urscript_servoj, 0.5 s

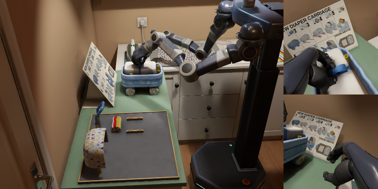R joints 56 35 -22 65 79 -68 -48, 582 -392 127, 40 50 -77, 86 7 50, 30, tips 15 24 124, 24 69 125, 7 69 125, -10 40 66, -22 39 60. L joints -8 67 -55 61 30 -71 62, 610 -146 195, -1 -32 -95, -100 4 -1, 18, tips 14 -29 124, 24 -62 125, 6 -62 126, -10 -43 56, -22 -42 51. Torso joints 618. Base. Camera 603 1476 973, 0 -85 -53, -100 2 -3
servoj([0.9766, 0.6152, -0.3778, 1.1354, 1.3826, -1.1903, -0.8385]) # right
rq_move(175) # right
set_thumb([0.015, 0.024, 0.124]) # right
set_index([0.024, 0.069, 0.125]) # right
set_middle([0.007, 0.069, 0.125]) # right
set_ring([-0.010, 0.040, 0.066]) # right
set_little([-0.022, 0.039, 0.060]) # right
servoj([-0.1432, 1.1760, -0.9663, 1.0708, 0.5323, -1.2313, 1.0777]) # left
rq_move(208) # left
set_thumb([0.014, -0.029, 0.124]) # left
set_index([0.024, -0.062, 0.125]) # left
set_middle([0.006, -0.062, 0.126]) # left
set_ring([-0.010, -0.043, 0.056]) # left
set_little([-0.022, -0.042, 0.051]) # left
set_torso([0.618])
set_base([0.000, 0.000, 0.0000])

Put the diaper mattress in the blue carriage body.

rq_move(174) # right
set_thumb([0.015, 0.024, 0.125]) # right
set_index([0.023, 0.069, 0.126]) # right
set_ring([-0.010, 0.040, 0.065]) # right
set_little([-0.022, 0.040, 0.060]) # right
servoj([-0.1348, 1.0981, -1.0196, 1.0394, 0.4929, -1.1247, 1.1056]) # left
rq_move(246) # left
set_thumb([0.015, -0.034, 0.123]) # left
set_index([0.023, -0.059, 0.124]) # left
set_middle([0.006, -0.059, 0.125]) # left
set_ring([-0.011, -0.043, 0.056]) # left
set_little([-0.022, -0.041, 0.052]) # left
set_base([0.000, 0.000, -0.0001])
